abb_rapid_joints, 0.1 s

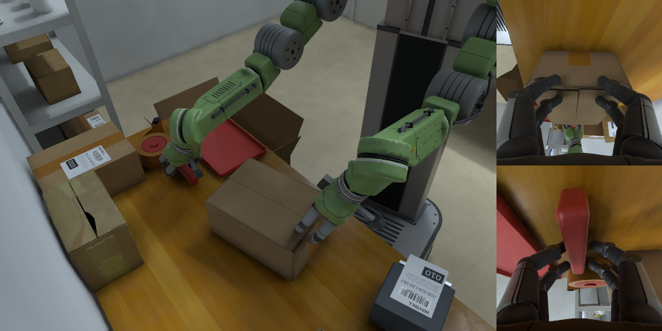R joints 9 27 26 29 1 -105 44, 569 -406 782, -14 -51 -85, 96 -28 0, 30, tips 18 -22 147, 18 24 146, -18 23 147, -18 -23 147. L joints -5 16 34 54 69 -125 -124, 589 49 872, 2 -43 -90, 100 4 1, 55, tips 18 35 146, 18 -36 147, -18 -35 146, -18 36 146. Torso joints 710. Base. Camera 1056 298 1536, -54 -49 -69, -62 78 -7
T_ROB_R: MoveAbsJ [8.9,27.3,25.9,28.6,1.4,-104.9,43.6], vmax, fine, tool0;
T_ROB_R: g_MoveTo 30.1;
T_ROB_R: Set_thumb [18.2,-22.5,146.7];
T_ROB_R: Set_index [18.4,23.6,146.4];
T_ROB_R: Set_middle [-18.4,22.9,146.7];
T_ROB_R: Set_ring [-18.4,-23.0,146.7];
T_ROB_L: MoveAbsJ [-4.7,16.2,34.4,54.5,69.3,-124.8,-123.7], vmax, fine, tool0;
T_ROB_L: g_MoveTo 55.1;
T_ROB_L: Set_thumb [18.5,35.1,146.4];
T_ROB_L: Set_index [18.4,-36.0,146.5];
T_ROB_L: Set_middle [-18.4,-35.4,146.3];
T_ROB_L: Set_ring [-18.4,35.5,146.1];
Set_torso [710.0];
Set_base [0.0,0.0,0.0];

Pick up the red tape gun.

T_ROB_R: MoveAbsJ [8.9,27.7,25.6,28.4,1.4,-104.7,43.6], vmax, fine, tool0;
T_ROB_R: g_MoveTo 21.8;
T_ROB_R: Set_thumb [18.2,-17.5,146.7];
T_ROB_R: Set_index [18.4,19.1,146.4];
T_ROB_R: Set_middle [-18.4,17.9,146.7];
T_ROB_R: Set_ring [-18.4,-18.1,146.7];
T_ROB_L: MoveAbsJ [-5.3,16.0,33.6,54.7,67.7,-123.5,-124.2], vmax, fine, tool0;
T_ROB_L: g_MoveTo 55.0;
T_ROB_L: Set_thumb [18.5,34.8,146.1];
T_ROB_L: Set_index [18.4,-36.1,146.5];
T_ROB_L: Set_middle [-18.4,-35.8,147.6];
T_ROB_L: Set_ring [-18.4,39.0,146.6];
Set_base [-0.1,0.1,0.0];
